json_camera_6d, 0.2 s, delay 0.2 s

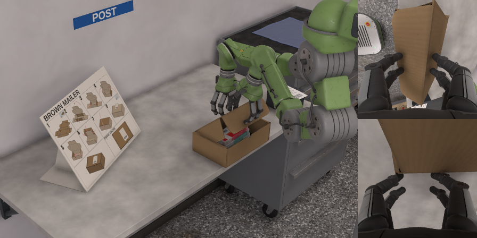R 186 -35 2177, -1 89 46, -69 33 -65, 56, tips 19 -36 147, 18 36 146, -18 36 147, -18 -36 146. L 225 -23 1969, -21 72 66, -69 -59 42, 61, tips 19 38 146, 18 -39 147, -18 -39 146, -18 38 146. Base. Camera 1161, 0 -86 -51
{"right": {"position": [0.186, -0.035, 2.177], "rotation": [0.726, 0.321, -0.609, -0.688, 0.327, -0.648], "gripper": 0.056, "thumb": [0.019, -0.036, 0.147], "index": [0.018, 0.036, 0.146], "middle": [-0.018, 0.036, 0.147], "ring": [-0.018, -0.036, 0.146]}, "left": {"position": [0.225, -0.023, 1.969], "rotation": [-0.693, 0.367, -0.621, -0.689, -0.592, 0.419], "gripper": 0.061, "thumb": [0.019, 0.038, 0.146], "index": [0.018, -0.039, 0.147], "middle": [-0.018, -0.039, 0.146], "ring": [-0.018, 0.038, 0.146]}, "base": [0.000, 0.000, 0.000]}

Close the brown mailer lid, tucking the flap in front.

{"right": {"position": [0.186, -0.034, 2.178], "rotation": [0.726, 0.319, -0.610, -0.688, 0.326, -0.648], "gripper": 0.057, "thumb": [0.019, -0.036, 0.146], "index": [0.018, 0.036, 0.146], "middle": [-0.018, 0.035, 0.147], "ring": [-0.018, -0.036, 0.146]}, "left": {"position": [0.216, 0.001, 1.992], "rotation": [-0.693, 0.369, -0.620, -0.670, -0.648, 0.363], "gripper": 0.059, "thumb": [0.019, 0.038, 0.146], "index": [0.018, -0.037, 0.147], "middle": [-0.018, -0.038, 0.147], "ring": [-0.018, 0.037, 0.146]}, "base": [0.000, 0.000, 0.000]}
